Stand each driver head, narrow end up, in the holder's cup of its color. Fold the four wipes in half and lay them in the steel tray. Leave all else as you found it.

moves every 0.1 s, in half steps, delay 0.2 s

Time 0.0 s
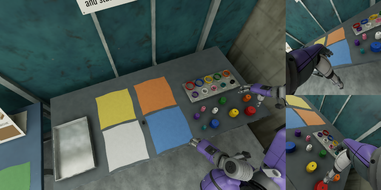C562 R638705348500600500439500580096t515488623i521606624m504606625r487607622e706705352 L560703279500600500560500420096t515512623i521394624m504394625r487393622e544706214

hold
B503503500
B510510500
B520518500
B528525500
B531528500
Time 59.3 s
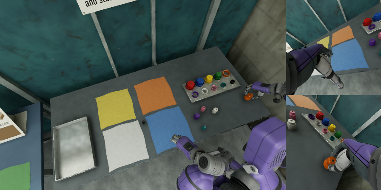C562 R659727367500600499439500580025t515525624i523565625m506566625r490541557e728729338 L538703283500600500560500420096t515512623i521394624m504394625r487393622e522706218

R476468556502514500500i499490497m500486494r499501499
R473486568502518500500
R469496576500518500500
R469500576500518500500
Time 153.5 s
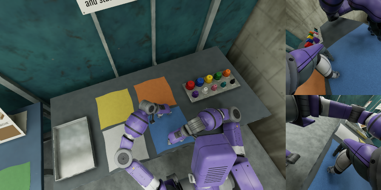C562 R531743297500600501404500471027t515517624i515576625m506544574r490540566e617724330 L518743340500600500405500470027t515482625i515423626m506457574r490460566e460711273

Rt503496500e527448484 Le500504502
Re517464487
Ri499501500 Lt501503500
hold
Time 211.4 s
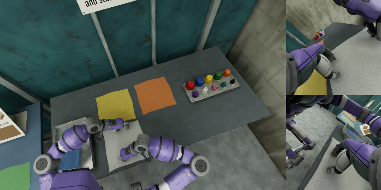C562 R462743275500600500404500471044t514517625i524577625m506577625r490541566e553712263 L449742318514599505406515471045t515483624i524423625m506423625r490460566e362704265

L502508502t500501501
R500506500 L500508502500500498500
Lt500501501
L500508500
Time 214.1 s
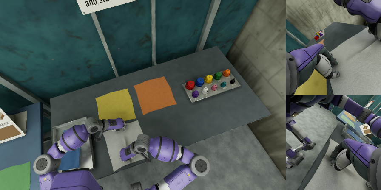C562 R462744275500600499404499471000t516542620i523558623m506556622r490541560e553712263 L449742318515599505406515471019t515482624i524449626m506448626r490460566e362705265

Ri499491498 Lt500486498i498504498m500503497r500500499
Rt501510497i499491498r500501498 Lt500491500i500501500m500502500r500500501
Rt501511496i499490497m499493497 Lt499491500i501500500r500500501
R504506502t501512496m499493497r500501499 Lt499498500i501497501m500499501r500500501
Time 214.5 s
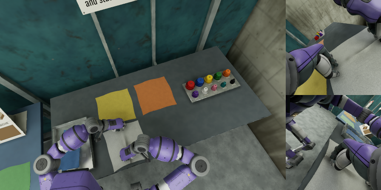C562 R462743275499600499404499471000t516542621i523557624m506554623r490542557e553712263 L449742318515599505406515471007t516476624i523455624m506452624r490460566e362705265

Ri498489497 Lt500487498i499503499m500504498r500500498
Rm500493498 L502506502t501479494i497507497m499508495r500500497
Rt502512495m500492497 Lt502475492i497508496m499510494
Rt502513495i498489496 Lm499508495r500500497
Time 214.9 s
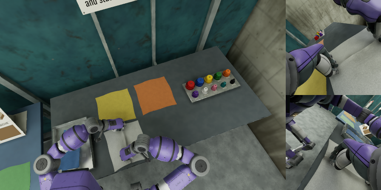C562 R462743275499600499404499471000t516542621i523556625m506553623r490543556e553712264 L449743318515599505406515471000t515468624i522456623m506454624r490460566e362705265

R504506500t502514495i498488496m499492497 L502504500m500507497r500500497
L502506500
Rt502515494m499491496 L502508500r500500497
hold
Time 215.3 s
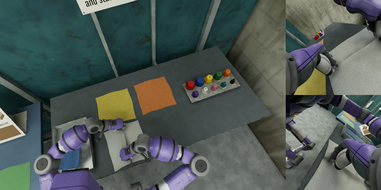C562 R462743275499600499404499471000t516542622i523555625m506552624r490543556e553712264 L449743318515599505406516471000t515463622i522455624m505458623r490460562e362705265

Ri498488496m500491496 Lr500499497
Lt502484494m500506496r500499497
hold
Rt502517493i498488495 L502508502r500499498
R504506502m500491495
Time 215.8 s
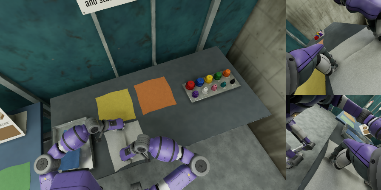C562 R462743275499600500404499471000t515541622i523554626m505551624r490543556e553712264 L449743318515599505406516471000t515462622i522455624m505458623r490459558e362705265

Ri498488495 Lr500499499
Lr500499499
hold
hold
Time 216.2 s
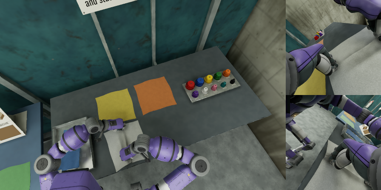C562 R462743275500600500404499471000t516542622i524553625m506551624r490543556e553712264 L449743318515599505406516471000t515462622i522455624m505458623r490457556e362706265

hold
L500508500
hold
hold
Lt502484494
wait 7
L502506500
R502504500 L502504500
R502500500 L502500500
R504496500 L502496500
R502492500 L502492500
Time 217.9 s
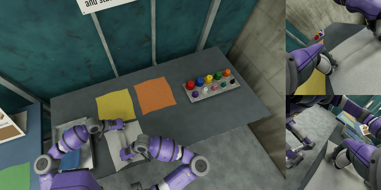C562 R462743275500600500404500471000t516542622i524553625m506551624r490543556e552712264 L449743318515599505406516471000t515462622i522455624m505458623r490457555e362705265

R500488500 L500486500
R500486500 L500486500
R500486502 L500486502
R500490502 L500488500
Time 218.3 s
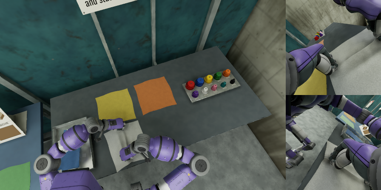C562 R462741275500600500404500471000t516542622i524553625m506551624r490543556e552711264 L450741318515599505406516471000t515462622i522455624m505458623r490457555e362705265

R500494500
Li498506497m500502497
hold
R500500500 L500500500t502489496i499504498m500500498r500499499
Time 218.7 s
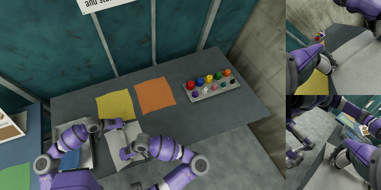C562 R462739275500600500404500471000t516542622i524553625m506551624r490543556e552711264 L450739318515599505406516471000t515462622i522455624m505458623r490457555e362704265

Lt500497499i500501499m500498500r500499498
Lt500501500i501497501m500494502r500500499
L498500500500500502500t500511501i502488502m501483503r500502505
L496500498498500504500t499520502i502473502m501472503r500502508
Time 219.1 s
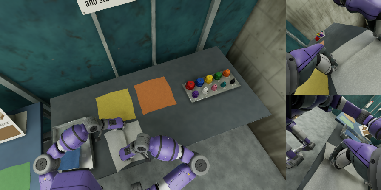C562 R462739275500600500404500471000t516542622i524553625m506551624r490543556e552711264 L450739318515599505406516471000t515462622i523452625m505454623r490456554e362704265

L496500498498500504500t499521502i502474501m501478501r500503511
L496500498498500504500t500514501i500481499m500483500
L494500498498500506500
L492500497499500508500
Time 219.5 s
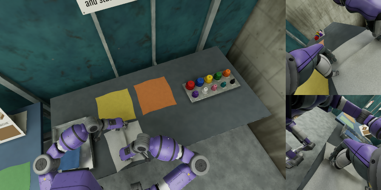C562 R462739275500600500404500471000t516542622i524553625m506551624r490543556e552711265 L449739318512599504405513471040t514482624i525425626m506428626r490460565e363703265

L492500497499500508500
L494500496498500506500
L494500496496500506500
L492500497497500508500
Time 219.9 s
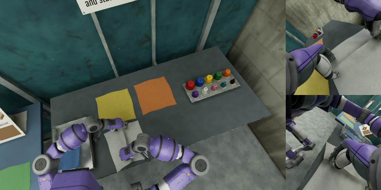C562 R462739275500600500404500471000t516542622i524553625m506551624r490543556e552711265 L447739317507600503405508471046t515484624i524423625m506423626r490460566e363701265

L492500499497500508500
L494502498499500508500
L496504498498500506500
L498506498
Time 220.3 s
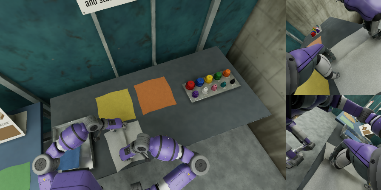C562 R462739275500600500404500471000t516542622i524553625m506551624r490543556e552711265 L445739317502600500404502470046t515484624i524423625m506423626r490460566e364699265

L498508498
L498508498
L498506500
L500506500
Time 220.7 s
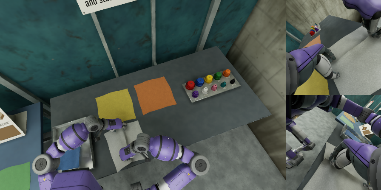C562 R462739275500600500404500471000t516542622i524553625m506551624r490543556e552711265 L444741316500600500404500470046t515484624i524423625m506423626r490460566e364700265

hold
L500502500
hold
hold
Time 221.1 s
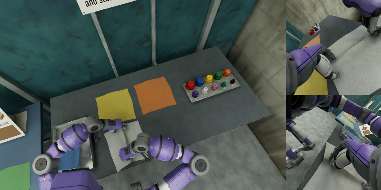C562 R462739275500600500404500471000t516542622i524553625m506551624r490543556e552711264 L444742316500600500404500470046t515484624i524423625m506423626r490460566e364700265

hold
L500504500
L500508500
L500512500
L500512500
L500510500
L500510500t500499500
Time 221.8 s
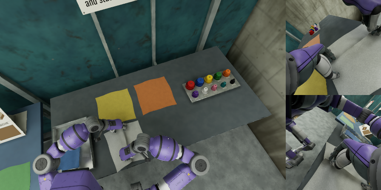C562 R462739275500600500404500471000t516542622i524553625m506551624r490543556e552711264 L444743316500600500404500470046t515484624i524423625m506423625r490460566e364701265

Lm501499500
hold
L500508500i499500500
hold
Lt500498500
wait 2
Lt501495500i500503500m500503500
Li500504500m500504500
hold
Lt500499500i500505500m500505500
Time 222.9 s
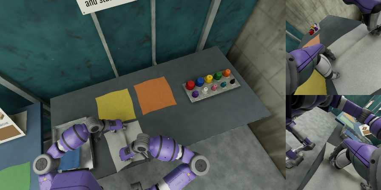C562 R462739275500600500404500471000t516542622i524553625m506551624r490543556e552711264 L445743316500600500404500470045t515484624i524424625m507424625r490460566e364701265

Lm500505500
L498506500i500505500
Li500506500m500505500
L498508500i500506500m500505500
Lt500499500i500502500m500505500
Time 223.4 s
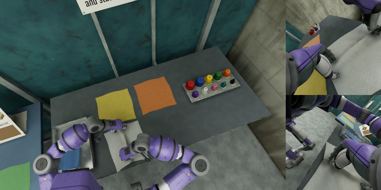C562 R462739275500600500404500471000t516542622i524553625m506551624r490543556e552711264 L445743316501600500404501470042t515485624i524425626m507429625r490460566e364701265

Lm500505500
Lm500505500
Lm500505500
Lm500505500
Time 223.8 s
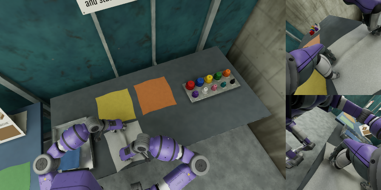C562 R462739275500600500404500471000t516542622i524553625m506551624r490543556e552711265 L445743316501600500405501470039t515484624i524426626m507436625r490460566e364701265

Lm500506500
hold
Lt501491499i499505499m499504498
L496508498t501482497i499509498m499508496r500499498
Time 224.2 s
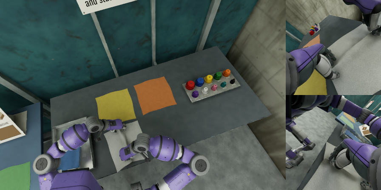C562 R462739275500600500404500471000t516542622i524553625m506551624r490543556e552711264 L445743317501600501404501470036t515484624i524427626m507439626r490460566e364701265

Lt502475494i498513497m499512494r500500497
Lt502477494i499512497
Lt501486496i499511498m500507498r500500497
L498504500t501493498i500508498m500505499r500500497
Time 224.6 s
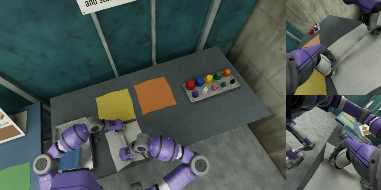C562 R462739275500600500404500471000t516542622i524553625m506551624r490543556e552711265 L445744316501600500404501470004t516462620i523437624m506449621r490460563e364701265

L498504500m500506499
L498506500t501492498i499507499m499508498r500500497
L498506500t500491497
L498508500t500490497i499507499m499508497r500499497
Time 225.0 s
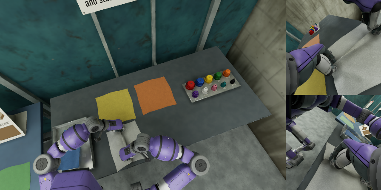C562 R462739275500600500404500471000t516542622i524553625m506551624r490543556e552711264 L445744316501600500404501470000t517461620i523441623m506450623r490460560e364702265

Lt500489496i499508498m499509496
L496508500t500488496r500499498
L496508500i499508498m500510496r500499499
Lr500499499
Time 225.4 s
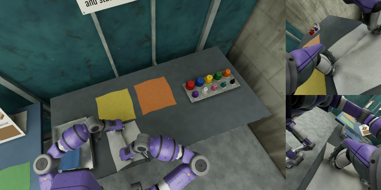C562 R462739275500600500404500471000t516542622i524553625m506551624r490543556e552711264 L445744316501600500404501470000t517460621i523443624m504452623r490459557e364702265

L496508500t500488496i499508498m501510496r500499499
Lt499486495i499509497m497511495r500499499
hold
L496508500i499508497m499511495
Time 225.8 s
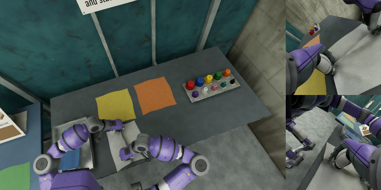C562 R462739275500600500404500471000t516542622i524553625m506551624r490543556e552711265 L445743316501600500404501470000t518460622i523445624m506452624r490458556e364702265

Lt499485494i498509497m497512494
L498508498
L496506500t499484494
hold
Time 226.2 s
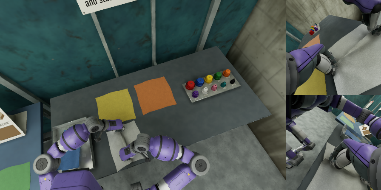C562 R462739275500600500404500471000t516542622i524553625m506551624r490543556e552711264 L445743316501600500404501470000t518461622i523446624m506453625r490457556e364701265

hold
Li499509497
hold
hold
Lt500483493
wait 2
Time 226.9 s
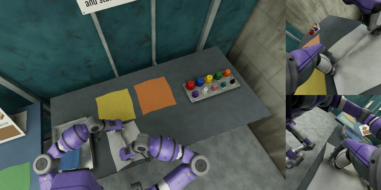C562 R462739275500600500404500471000t516542622i524553625m506551624r490543556e552711265 L445743316501600500404501471000t518460622i523446625m505453625r490457556e364701265

R500498500 L498504502
R498494500 L498500502
R498490500 L498494500
R496486500 L500488500
R496482498 L502480500
R496478498 L502476502
